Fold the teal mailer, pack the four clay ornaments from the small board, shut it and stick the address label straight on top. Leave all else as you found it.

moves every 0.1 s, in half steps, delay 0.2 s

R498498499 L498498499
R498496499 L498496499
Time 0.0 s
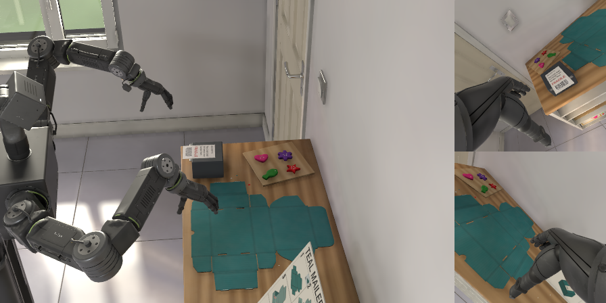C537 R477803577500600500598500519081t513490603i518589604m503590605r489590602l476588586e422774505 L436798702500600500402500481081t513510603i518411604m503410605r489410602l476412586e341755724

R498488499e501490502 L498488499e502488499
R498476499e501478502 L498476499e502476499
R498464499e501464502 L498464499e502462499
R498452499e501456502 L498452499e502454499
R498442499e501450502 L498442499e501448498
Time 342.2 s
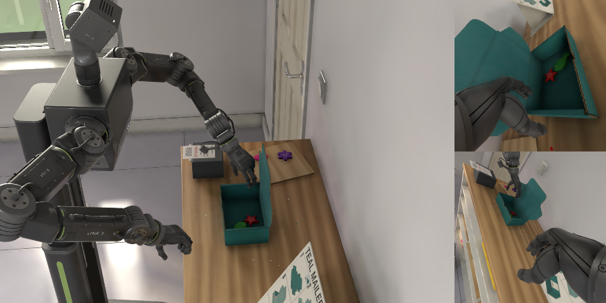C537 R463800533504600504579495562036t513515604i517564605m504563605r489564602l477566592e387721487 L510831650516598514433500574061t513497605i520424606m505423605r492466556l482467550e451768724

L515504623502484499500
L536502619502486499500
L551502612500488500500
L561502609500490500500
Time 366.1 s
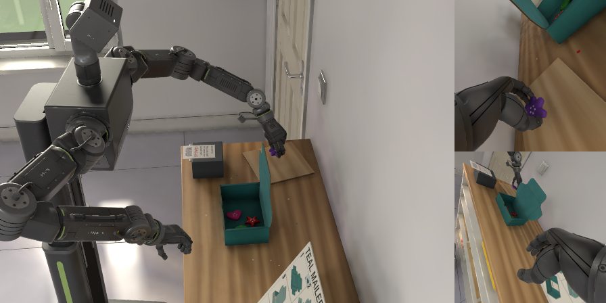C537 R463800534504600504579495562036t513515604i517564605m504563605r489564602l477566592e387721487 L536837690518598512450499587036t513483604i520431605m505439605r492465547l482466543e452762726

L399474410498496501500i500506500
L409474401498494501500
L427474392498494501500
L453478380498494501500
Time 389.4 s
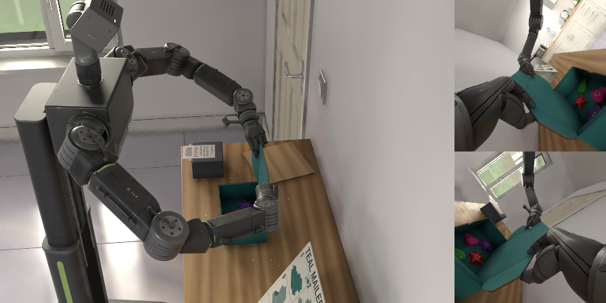C537 R527810593522584550491450586010t511522603i515553604m505536560r492533553l482533548e461766513 L521810648532583454493550586002t508472602i515452602m505463557r492466551l482467546e449763727

R488500501504528505500t502491501i498512502r500500498 L490500493495472504500t504511502i498486502m500500498r500500498l500499498
R485498506504532505500t503491501i499511501m500500497r500500498l500500498 L487498489495468504500t504509501i499489501m500500499r499499499l500499499
R482498511506538507500t503492501i499510501m500501498r500501499l500500498 L485498485493462506500t504507501i499491501m500500501l500500501
R482498518507540504500i499508500m500501500l500500499 L486498479493460504500t504505500i499492500m500500503r500499502
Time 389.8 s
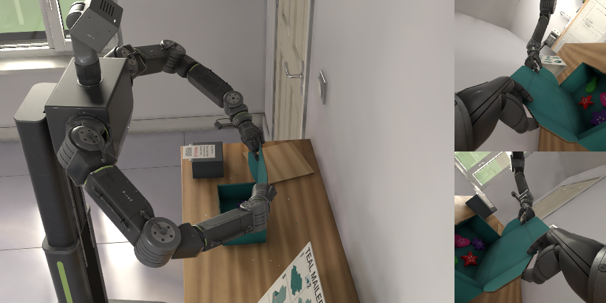C537 R525810593527583548506449586020t510516604i514560605m505536557r492534551l483534546e458766509 L520810647536583458479551583022t509485604i514438605m505463554r492466549l482466544e447762729

R485498521507538502500t503496500i499507500m500500502r500501501l500500501 L488496474492462500500t504504500m500500503l500501503
R488498524504528499500t503497500m500500503r500500502l500500502 L492498473496472499500t504503500m500500503r500500503
R491498527504516499500i499505500m500500503r500500502l500500502 L496500472498484499500i499495500m500500503r500501502l500500502
R494500531502502499500t504499500r500500502l500500502 L500500471500498500500t504485500i499513499r500501502l500500502
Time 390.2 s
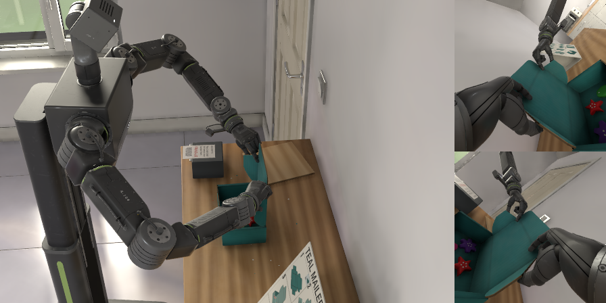C537 R523810597537582543528446580031t509508604i514568605m505537557r492534551l482533546e456762506 L519809643544582464459555573033t508493604i513432605m505463557r492465551l482467546e449757730

R495500533500490500500t504511500i499489500m500500502 L501500468500510500500m500500502
R499500534498480501500t505500500i500502500m500500504r500500502 L505500465502520501500r500500502
R500500529496476501500i500504500m500500503r500500502l500500502e518518528 L508500469504524501500t504506500i500487500m500500502r500500502l500501502
R501500518498482501500t505496500e514510519 Lt505511500i500483501l500500501
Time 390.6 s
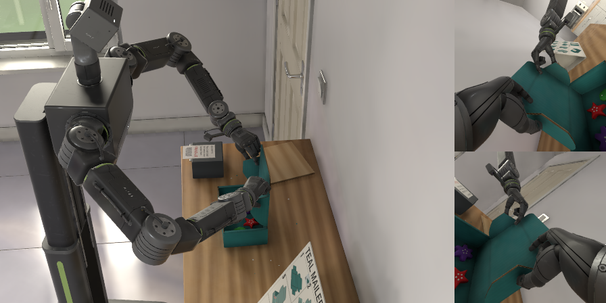C537 R522810602536582544525446580030t509508604i512565606m505537560r492534553l482533548e459763508 L519810638543582463461554574020t509486605i512444605m505463560r492466553l482467548e453756728

Rt505499501r500500502e510504512 Lt505513499m500500502r500500502l500500501
Lt504508499
R496498501t504503501
Lt502500500
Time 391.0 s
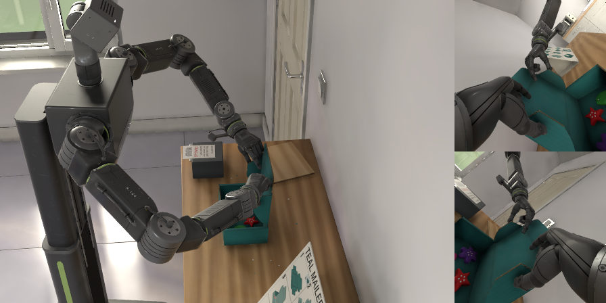C537 R523810604532583546519447582041t513502604i513573606m505537562r492534555l482533550e460763510 L520810636540583461466553578042t513499604i512427606m505463562r492466555l482467549e455757727

Rt502505500 L498498499t501498500l501500501
Lt500497500
Rt502505500l501499501 Lt500496501
Rt501505500 Lt500495501
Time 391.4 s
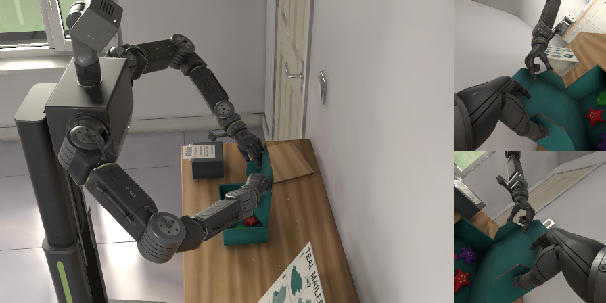C537 R523810604532583546519447582040t514503604i513573606m505537562r492534556l482533550e460763510 L520810636540583461466553578042t514500604i512427606m505463562r492466556l482467550e455757727

Rt501505500 Lt501494501
Rt501505500 Lt501494500
R498498499 Lt501493500
R496498493500506500500t500505500 L495498506500494500500
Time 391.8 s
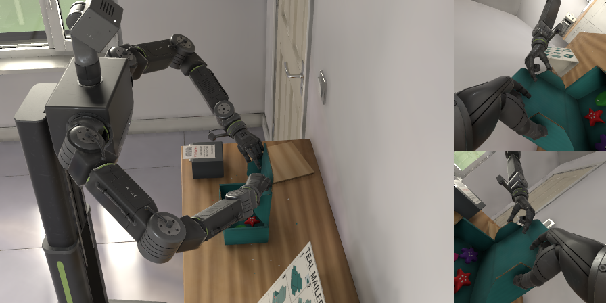C537 R523810604532583546519447582038t514504604i513573606m505537562r492534556l483532551e460763510 L520810636540583461466553578041t513498604i512427606m505463562r492466556l483467550e455757727

R494496485500514500500 L491496513498488501500t501494500
R491494477502520499500 L490494522498482499500
R492492471504520499500 L486492525498480499500t501496500
R495490462502504499500 L492488536498494499500
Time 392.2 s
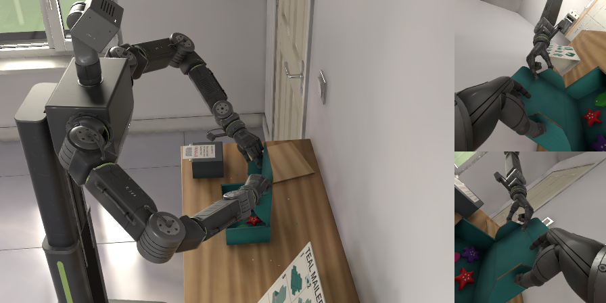C537 R522809602535583544524447581036t513506604i513573606m505537562r492534556l483532551e459761508 L519809638542583463462554575037t513494604i512427606m505463562r492466556l483467550e454755728

R502486449498484501500 L493486548501516502500
R495472439496478501500t500501501 L484474559504522501500
R475456436t500499501 L464458564504514501500t500500501
R449454438t499497500 L440454553t499503500
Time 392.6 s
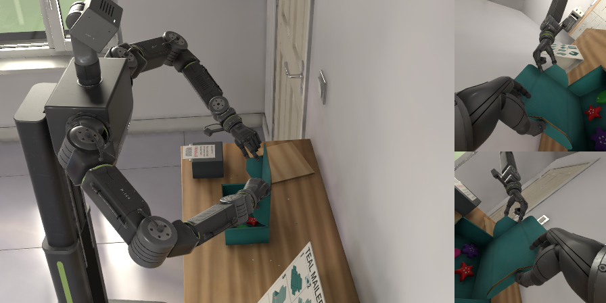C537 R522807594534583545522447582034t513509605i513573606m505537562r492534556l483532551e454762504 L517807645541583461464554576034t514492604i512427606m505463562r492466556l483467550e445757732

R426466444 L420464542
R437482462 L432482524
R463492479t500499500 L460492512
Rt500499500 Lt500501500
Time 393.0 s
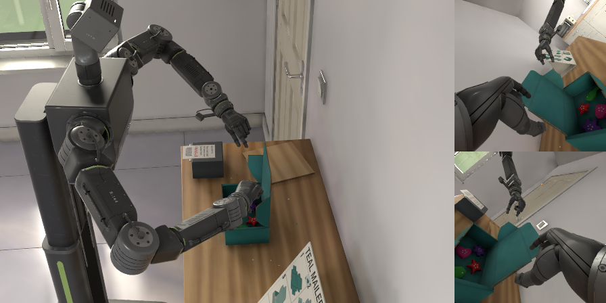C537 R512801584533583545520447582036t513506605i513573606m505537562r492534556l483532551e444758495 L506800654541583462466553578037t513494604i512427606m505463562r492466556l483467550e432751738

hold
hold
hold
hold
